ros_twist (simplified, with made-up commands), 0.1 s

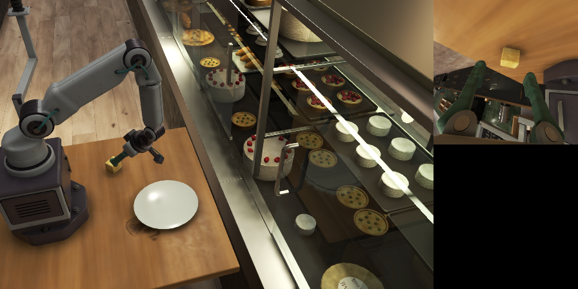R 245 121 786, -44 50 -74, -76 -65 1, 72. Camera 245 -871 1632, 24 73 -64, 96 -29 2

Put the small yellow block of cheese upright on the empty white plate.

twist: {linear: {x: -0.008, y: -0.010, z: -0.005}, angular: {x: 0.00, y: -0.04, z: 0.11}}
gripper: {position: 0.072}
